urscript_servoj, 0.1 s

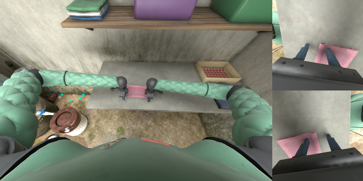R joints 53 44 -87 120 55 -84 -8, 557 -118 840, 1 0 -100, -100 8 -1, 59. L joints 68 42 -103 118 60 -74 -13, 575 111 840, 2 0 -100, 100 -9 2, 58. Torso joints 823. Base. Head 0 55. Camera 135 0 1571, 57 0 -82, 0 -100 0
servoj([0.9296, 0.7686, -1.5131, 2.0912, 0.9560, -1.4602, -0.1444]) # right
rq_move(119) # right
servoj([1.1854, 0.7337, -1.7973, 2.0579, 1.0437, -1.2939, -0.2241]) # left
rq_move(120) # left
set_torso([0.823])
set_base([0.000, 0.000, 0.0000])
set_head([-0.0001, 0.9596])

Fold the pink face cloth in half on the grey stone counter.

servoj([0.9259, 0.7691, -1.5150, 2.0927, 0.9508, -1.4588, -0.1422]) # right
servoj([1.1801, 0.7358, -1.7968, 2.0593, 1.0393, -1.2889, -0.2192]) # left
set_base([0.000, 0.000, -0.0001])
set_head([0.0028, 0.9592])
